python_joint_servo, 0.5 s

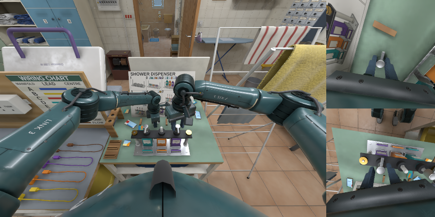R joints 79 28 -82 107 -99 95 57, 410 -67 171, 0 0 -100, -36 93 0, 34. L joints 80 6 -113 55 96 -65 -30, 547 50 16, 0 1 -100, -98 -19 0, 23. Torso joints 453. Base. Head 0 44. Camera 112 0 565, 72 0 -69, 0 -100 0
right.servo_j([1.370, 0.483, -1.432, 1.862, -1.724, 1.661, 0.991])
right.gripper.move(0.034)
left.servo_j([1.404, 0.102, -1.973, 0.952, 1.678, -1.141, -0.516])
left.gripper.move(0.023)
torso.move(0.453)
base.move(0.000, 0.000, 0.000)
head.move(-0.002, 0.760)

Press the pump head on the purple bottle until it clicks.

right.servo_j([1.362, 0.485, -1.438, 1.861, -1.735, 1.653, 0.989])
right.gripper.move(0.014)
left.gripper.move(0.014)
